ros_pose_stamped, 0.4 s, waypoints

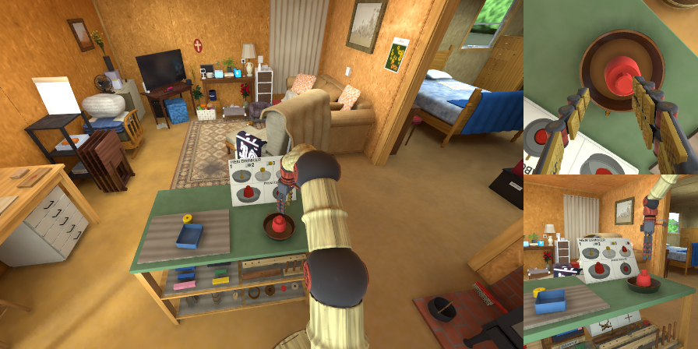R 681 -287 188, 0 0 -100, -41 91 0, 56. Camera 58 150 1008, 70 -34 -63, -43 -90 0
pose: {position: {x: 0.6814, y: -0.2866, z: 0.1883}, orientation: {x: 0.210, y: -0.978, z: -0.001, w: 0.002}}
gripper: {position: 0.0563}

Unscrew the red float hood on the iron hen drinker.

pose: {position: {x: 0.6823, y: -0.2590, z: 0.1298}, orientation: {x: 0.210, y: -0.978, z: -0.001, w: 0.002}}
gripper: {position: 0.0503}
